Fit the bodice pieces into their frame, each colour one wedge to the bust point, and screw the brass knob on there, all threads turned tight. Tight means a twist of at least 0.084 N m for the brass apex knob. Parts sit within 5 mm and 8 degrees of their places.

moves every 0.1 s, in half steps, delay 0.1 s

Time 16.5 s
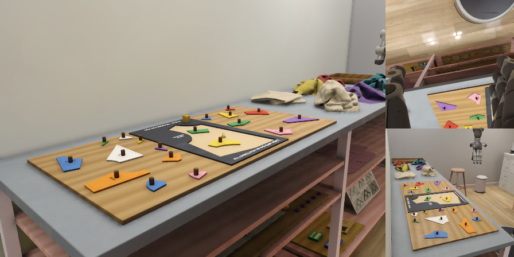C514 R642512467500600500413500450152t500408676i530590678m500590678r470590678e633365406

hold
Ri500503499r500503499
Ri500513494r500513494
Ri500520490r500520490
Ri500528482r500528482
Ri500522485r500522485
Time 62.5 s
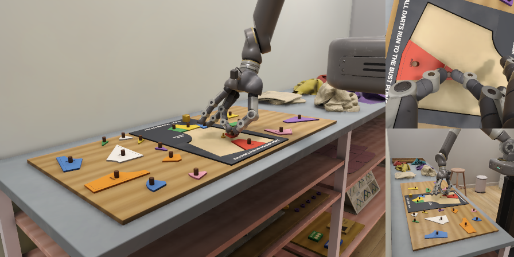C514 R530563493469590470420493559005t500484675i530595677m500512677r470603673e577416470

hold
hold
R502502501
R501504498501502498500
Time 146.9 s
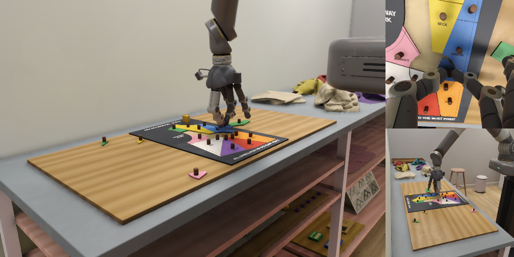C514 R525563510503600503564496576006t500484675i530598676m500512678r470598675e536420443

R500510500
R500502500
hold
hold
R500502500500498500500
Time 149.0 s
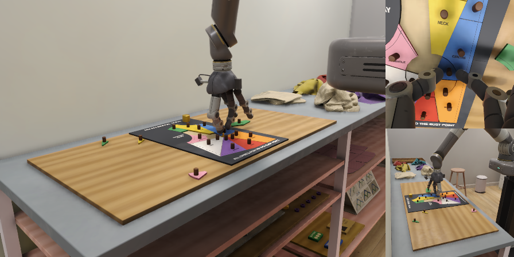C514 R525565510503600503563496578021t500477675i530617664m500521678r470620661e536421444

R500480500r500504496
R501464502500498500500i500503497
R505458510500492500500r500505496
R514460523500484500500i500503497r500505496
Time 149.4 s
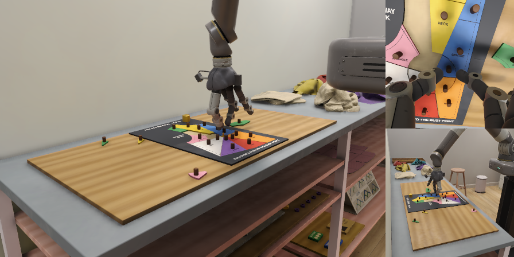C514 R525560510503600503562496579022t500476675i530622659m500521678r470620661e538417442

R525468545500468500500r500505496
R534480562498454499500r500502498
R540490576498446499500
R544498579500444500500
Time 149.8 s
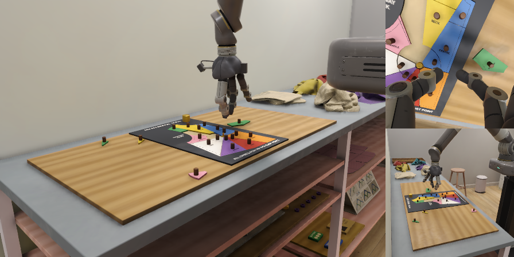C514 R530554519502600504542496591022t500476675i530622659m500521678r470624658e544416448

R543506575501444502500
R539514567499450502500
R527522551500464500500
R516528530502478501500
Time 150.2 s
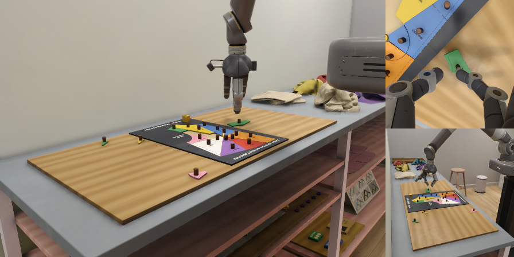C514 R539555535500600504501496600022t500476675i530622659m500521678r470624657e555420461

R507518512502490501500
hold
hold
hold
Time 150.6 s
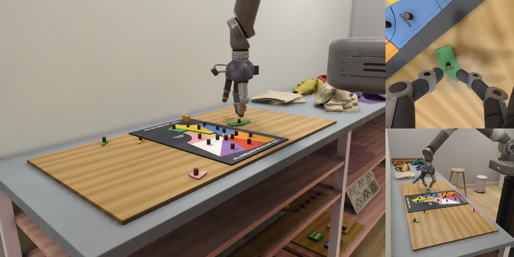C514 R541559540500600504491496599022t500476675i530622659m500521678r470625657e557424466

hold
R500512500
R500522500
R500528500
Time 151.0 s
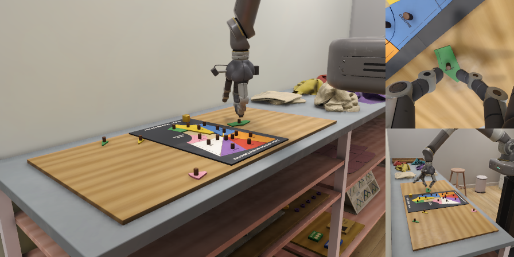C514 R541560540500600504491496600022t500476675i530622659m500521678r470625657e557424466

R500526500t500503500i500502498m500496500
R501518498t500504500m500495500
R500510500m500495500
Rt500504500m500495500
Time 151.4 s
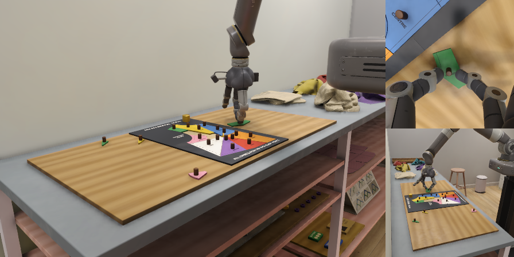C514 R541565540500600504491496600018t500478675i530622660m500519678r470625657e556427468

R500502500t500504500m500495500
Rt500504501m500495500
Rt500504501m500495500
Rt500501499m500496498
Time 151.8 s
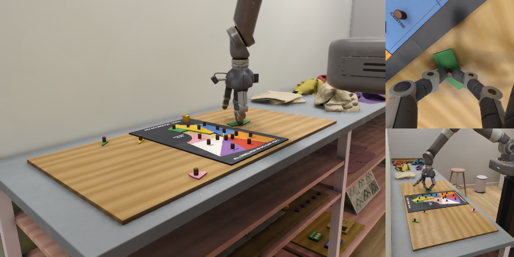C514 R541566540499600504491496600008t500482676i530621660m500514679r470625657e556428468

Rt500504498i500500499m500491496r500495504
R500500500t500508496i500496503m500486493r500493506
R500494500i500493506m500486494r500493506e493498494
R500486500t500510496i500494505m500486494r500492506
R500474500i500495503r500492506
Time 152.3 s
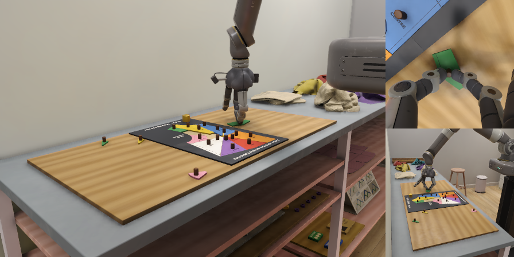C514 R541566540500600504491496600006t500483675i530615666m500512678r470619662e555428467

R499462498500502500500i500496503r500492506
R490454493500510500500i500497502r500492505
R476452483500520500500t500509497r500492505
R453460468500538500500r500492505
